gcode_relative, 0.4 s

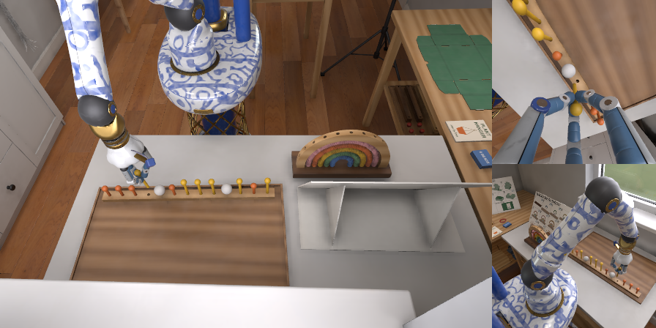R 455 -110 118, -1 5 -100, 50 -86 -5, 3, tips 0 -7 147, 9 5 146, -9 5 146. Base. Camera 939 229 836, -59 -6 -81, -4 100 -4

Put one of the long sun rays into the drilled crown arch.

G91 G1 X-23.2 Y58.1 Z45.4 A13.0 B6.5 C-6.4 S0.0
